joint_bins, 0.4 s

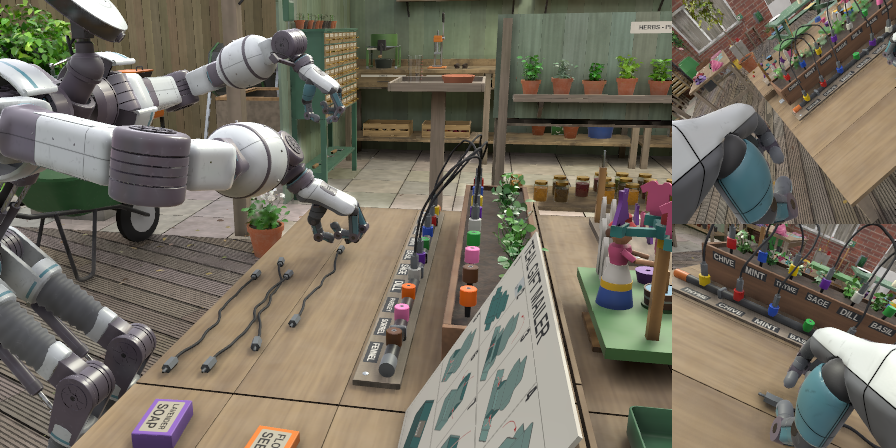R joints 122 29 -98 115 45 -71 98, 712 87 27, 0 21 -98, 100 1 0, 9, tips 24 37 133, 26 80 136, 9 55 93. L joints 148 101 -93 117 91 -73 7, 565 556 236, -1 0 -100, -98 18 1, 10, tips 24 -37 133, 26 -80 135, 8 -54 93. Torso joints 288. Base. Camera 1030 -1326 499, -21 94 -28, 98 22 -1

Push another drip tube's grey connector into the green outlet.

120 122 125 123 120 128 134 21 128 128 128 128 128 128 128 128 128 128 128 128 128 128 128 128 20 128 128 128 128 128 128 128 128 128 128 128 128 128
